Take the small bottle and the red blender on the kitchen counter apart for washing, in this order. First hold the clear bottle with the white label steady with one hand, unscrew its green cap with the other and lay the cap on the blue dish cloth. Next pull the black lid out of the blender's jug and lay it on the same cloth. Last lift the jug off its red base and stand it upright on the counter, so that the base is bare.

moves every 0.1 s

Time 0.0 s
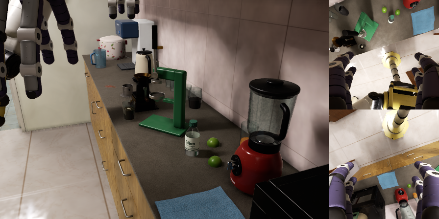C522 R436532392500600500498500600202t529383735i529616735m471616735r471384735e357469307 L466511516500600500502500400202t529617735i529383735m471383735r471617735e386464595

Rt500501500i500499500m500499500r500501500 Lt500499500i500501500m500501500r500499500
R502503502500500499500t500512500i500488500m500488500r500512500 Lt500488500i500512500m500512500r500488500
R505508506500499498500
R510516512500498496500t500510499i500489499m500489499r500511499 Lt500490500i500511500m500511500r500489500
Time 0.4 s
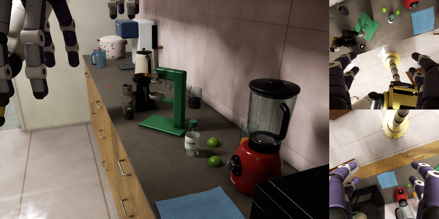C522 R438534394502600500497500600184t529395735i529605735m471605735r471395735e358470307 L465511516500600500502500400185t529605735i529395735m471395735r471605735e386464595

R515522517500497493500t500506499i500490499m500490499r500510499e506502503 Lt500494500i500511500m500511500r500489500
R518526521501496492500t500505500i500489500m500489500r500511500e506501504 Lt500495500i500511500m500511500r500489500
R519528524501496491500t500506500i500488500m500488500r500512500e507502504 Lt500494500i500511500m500511500r500489500
R520530524502496490500t500508500i500488500m500488500r500512500e508504503 Lt500493500i500511500m500511500r500489500
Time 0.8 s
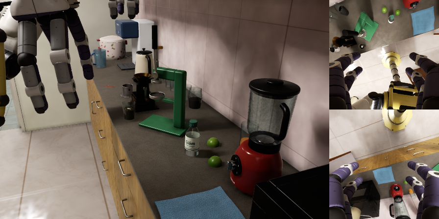C522 R446546403513599500492501600163t529403734i529591735m471591735r471409735e361470310 L465511516500600500502500400164t529598735i529408735m471408735r471592735e386464595

R521531524502495489500t500508500i500488500m500488500r500512500e508504503 Lt500492500i500511500m500511500r500489500
R520530525502495489500t500508500i500488500m500488500r500512500e508504503 Lt500492500i500511500m500511500r500489500
R520529526503496489500t500508500i500488500m500488500r500512500e509504504 Lt500492500i500511500m500511500r500489500
R520530526503496490500t500509500i500488500m500488500r500512500e510505505 Lt500491500i500511500m500511500r500489500
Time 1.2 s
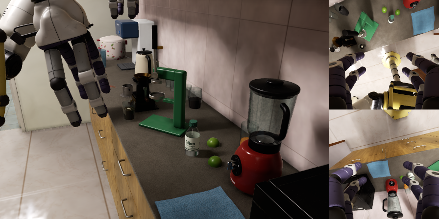C522 R456559413526596503486501599137t529414734i529576734m471576734r471424734e366472314 L465511516500600500502500400140t529587735i529422735m471422735r471578735e386464595

R520529525503495490500t500510500i500488500m500488500r500512500e510505505 Lt500491500i500511500m500511500r500489500
R520529526503495489500t500510500i500495500m500495500r500505500e511505506 L501504499500501500500t500491500i500511500m500511500r500488500e505505503
R520529526503495489500t500510500i500495500m500495500r500505500e511504507 L503511497500503500500t500491500i500512500m500512500r500488500e514512508
R520529526504495490500t500510500r500503500e511504508 L506521496500506500500t500490500i500512500m500512500r500488500e517515509
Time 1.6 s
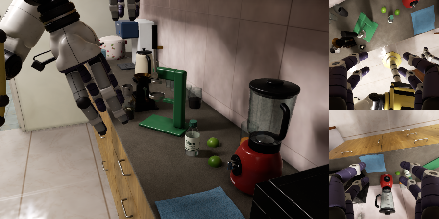C522 R465571424539592507479501598116t529426734i529567734m471567734r471432734e372473318 L466514515500600500499500400114t529575735i529436735m471436735r471564735e388466596

R521530527504495490500t500510500 L508529493500509500500t500490500i500512500m500512500r500488500
R520529526504495489500t500505500i500488499m500488499r500512499 L509534491499511501500t500490500i500512500m500512500r500488500
R519528526504495489500t500503500i500499500m500499500r500501500 L509538490499512501500t500489500i500512500m500512500r500488500
R520529527504495490500e513505516 L511541490499512500500t500488500i500512500m500512500r500488500e515514505
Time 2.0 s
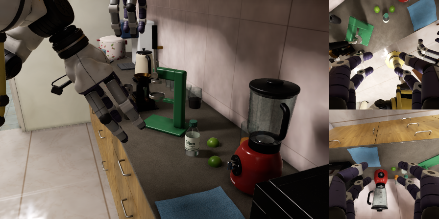C522 R474583436550586513473501596102t529434734i529561734m471561734r471439734e378476324 L470529512499600501482501402086t529561735i529450735m471450735r471550735e395472598

R521529528504495490500 L511542490499512500500t500488500i500513500m500512500r500488500e514513504
R519529527504495490500 L510540491499512500500t500488500i500506500m500506500r500494500e515514504
R518529527504495489500 L510540490499513499500t500487500i500505500m500505500r500495500e516515504
R519529527505495489500 L511540490499512499500t500487500m500503500e515515503
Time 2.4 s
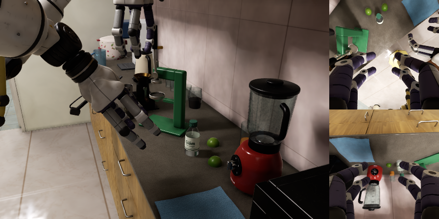C522 R483595447560578520467501594105t529434734i529565734m471565734r471435734e385478334 L475547507500600501464501407060t529545735i529460735m471459735r471540735e402478599

R519529528505495490500 L511541490499512500500t500497498i500508498m500508498r500492498e517515501
R519529528505495490500 L513540490499512500500t500490497i500519495m500519495r500481495e517516500
R519528528504495490500 L516539490499511499500t500498500i500499500m500499500r500501500e517516499
R519529529505495490500 L518539490499511499500i500494502m500494502r500506502e518517497
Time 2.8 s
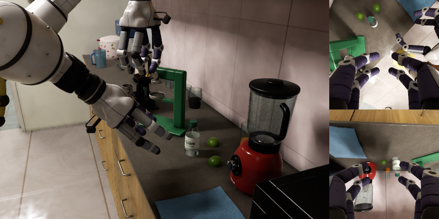C522 R492607460567568528461501592105t529434734i529565734m471565734r471435734e395487341 L480564503499600501449501414043t529537734i529468733m471468733r471532733e410484597

R520528529505495490500 L520537490499510499500e519516495
R520529528506495490500 L523536490499510499500e519516494
R519530529506495489500 L525535491499509499500e519516492
R518529529506495489500 L528532492499508499500e519516490
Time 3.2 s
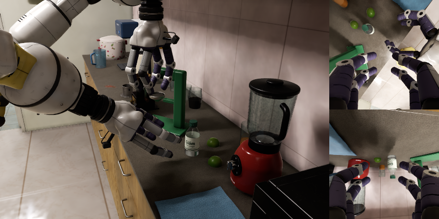C522 R500618472573557537455500589105t529434734i529565734m471565734r471435734e408506344 L490579499499600501437500422051t529539735i529462735m471462735r471538735e419491593

R518530530506495490500 L530531492499507499500e520516488
R518527527506495490500 L533528493499506499500e519516487
R516526525506495491500 L535526493499505499500e519516485
R513521520505496492500 L536523494499503498500e518515484
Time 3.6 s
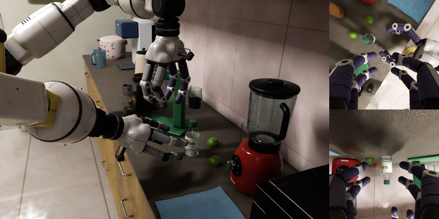C522 R507629484577546545449500586105t529434734i529565734m471565734r471435734e418529347 L504590496498600500430499428051t529539735i529462735m471462735r471538735e428498586

R510515515504497494500 L538520495500503498500e517514482
R505508508503498496500 L537517496e516514481
R503503503 L536515496500501498500e514513481
L529511497
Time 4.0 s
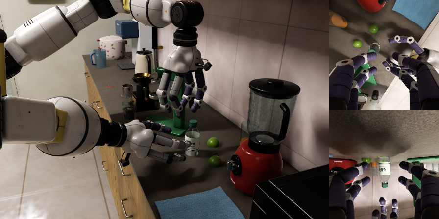C522 R510632487578541548447500585105t529434734i529565734m471565734r471435734e421539347 L519598494498600500428498431051t529539735i529462735m471462735r471538735e436505577

L521507498
L512503499500500497500
hold
hold
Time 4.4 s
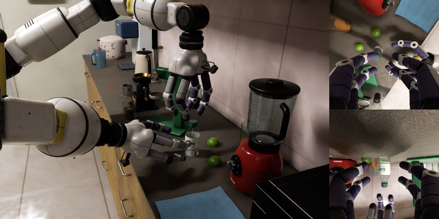C522 R510632487578541548447500585105t529434734i529565734m471565734r471435734e421540347 L523599493499600500428499431051t529539735i529462735m471462735r471538735e438508574

hold
L501499500
R502500501t500505500i500495500m500495500r500505500 L501500500500501500500t500499500i500502500m500502500r500498500
R509502505 L501500501500504500500i500501500m500501500r500499500
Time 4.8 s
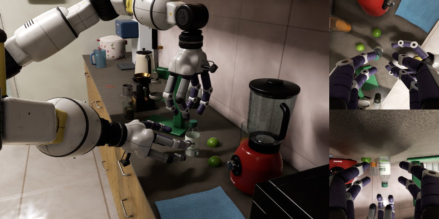C522 R510632487578541548447500585101t529437734i529563734m471563734r471437734e421540347 L523599493500600500427500432050t529538735i529463735m471462735r471537735e438507574

R517505511t500505500i500495500m500495500r500505500 L502501501500507500500
R527508517t500501500i500499500m500499500r500501500 L504502502500512500500i500499500r500501500
R531509520t500508499i500489499m500489499r500511499 L505503503500516500500
R530508519t500501500i500499500m500499500r500501500 L506502503500518500500
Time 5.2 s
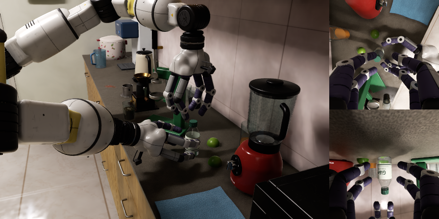C522 R522636494577541548447500585087t529443734i529556734m471556734r471445734e423544354 L525600494500600500415500447050t529538734i529462735m471463735r471538735e439509575

R525506516t500510499i500486498m500486498r500514498 L506502503500518500500
R518505511t500499501i500503501m500503501r500497501 L506502502500518500500e502504500
R512504507 L505502502500519500500e502504500
R505501504i500507501m500507501r500493501 L505502503500518500500e501504501
